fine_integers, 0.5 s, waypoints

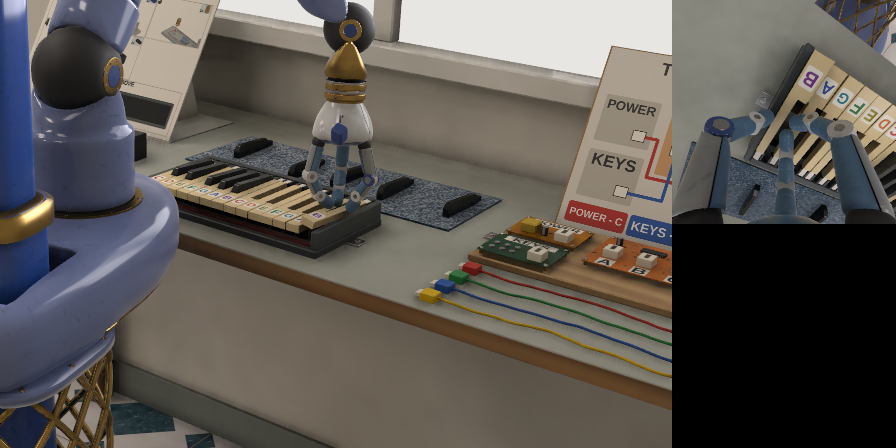R 335 -264 59, -11 -3 -99, 25 97 -6, 17, tips 0 -22 146, 11 9 143, -10 9 143. Base. Camera -1140 -750 611, 89 29 -35, 33 -94 5
33524,-26359,5900,-3945,-30087,696,1728,0,-2169,14576,1103,946,14295,-990,947,14327,0,0,0

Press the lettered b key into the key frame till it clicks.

31801,-27672,6988,-3772,-30100,-111,2661,0,-2176,14699,1808,1093,14651,-1810,1082,14683,5,-3,0
